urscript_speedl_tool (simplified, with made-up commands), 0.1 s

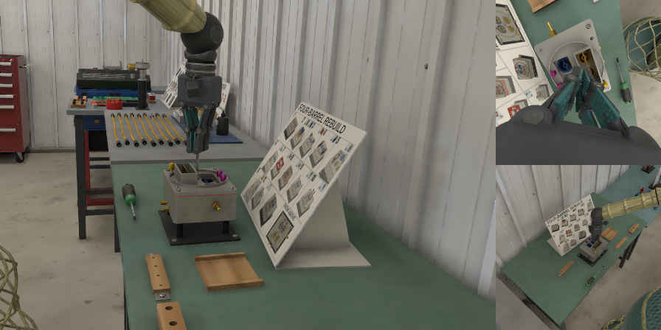R -96 224 1003, -1 100 0, -93 -1 38, 3. Base. Camera 413, 1 26 97, 100 -6 0

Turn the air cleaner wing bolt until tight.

speedl(in_tool([0.000, 0.000, 0.000, 0.00, 0.00, 0.00]), a=5)
rq_move(255)
set_base([0.000, 0.000, 0.00])
